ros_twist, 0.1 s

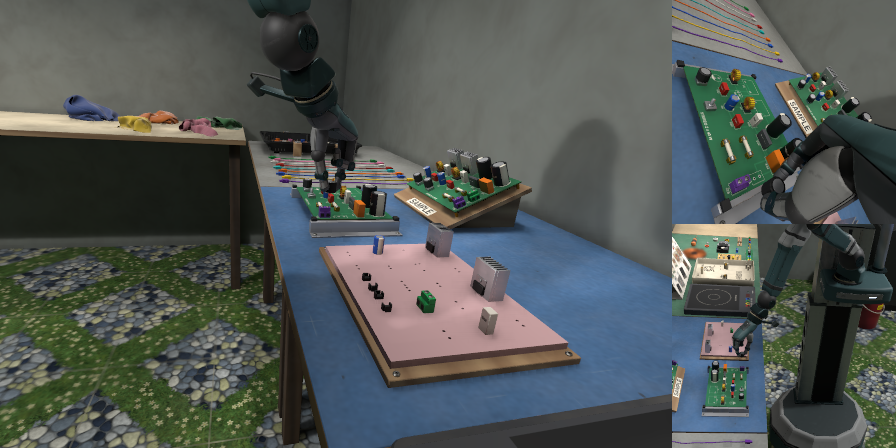R 379 -459 897, 2 0 -100, 53 -85 2, 7, tips 15 31 125, 15 61 126, 7 44 66. Base. Camera -245 -305 1044, 91 -25 -33, -23 -97 8

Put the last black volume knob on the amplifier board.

twist: {linear: {x: 0.226, y: 0.004, z: 0.003}, angular: {x: 0.01, y: 0.02, z: 0.30}}
gripper: {position: 0.000}
thumb: {thumb_x: 0.000, thumb_y: 0.000, thumb_z: 0.000}
index: {index_x: 0.000, index_y: 0.000, index_z: 0.000}
middle: {middle_x: 0.000, middle_y: 0.000, middle_z: 0.000}
cmd_vel: {linear: {x: 0.000, y: 0.000}, angular: {z: 0.00}}
